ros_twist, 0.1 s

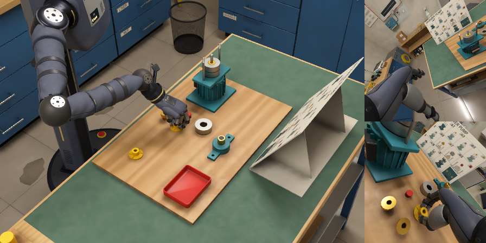R 489 -228 35, 0 0 -100, 100 9 0, 15, tips 15 30 124, 24 61 125, 6 60 125, -10 43 56, -22 41 51. L 392 328 331, 0 0 -100, -99 17 0, 96, tips 15 12 123, 21 -106 124, 4 -106 125, -13 -107 122, -28 -104 102. Base. Camera 908 -1399 1261, -23 68 -70, 96 29 -3

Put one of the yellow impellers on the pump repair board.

right_twist: {linear: {x: 0.000, y: 0.000, z: 0.020}, angular: {x: 0.00, y: 0.00, z: 0.00}}
right_gripper: {position: 0.017}
right_thumb: {thumb_x: 0.000, thumb_y: -0.033, thumb_z: 0.005}
right_index: {index_x: 0.001, index_y: 0.021, index_z: 0.005}
right_middle: {middle_x: 0.000, middle_y: 0.022, middle_z: 0.005}
right_ring: {ring_x: 0.000, ring_y: 0.000, ring_z: 0.000}
right_little: {little_x: 0.000, little_y: 0.000, little_z: 0.000}
left_twist: {linear: {x: 0.000, y: 0.000, z: 0.000}, angular: {x: 0.00, y: 0.00, z: 0.00}}
left_gripper: {position: 0.096}
left_thumb: {thumb_x: 0.000, thumb_y: 0.000, thumb_z: 0.000}
left_index: {index_x: 0.000, index_y: 0.000, index_z: 0.000}
left_middle: {middle_x: 0.000, middle_y: 0.000, middle_z: 0.000}
left_ring: {ring_x: 0.000, ring_y: 0.000, ring_z: 0.000}
left_little: {little_x: 0.000, little_y: 0.000, little_z: 0.000}
cmd_vel: {linear: {x: 0.000, y: 0.000}, angular: {z: 0.00}}
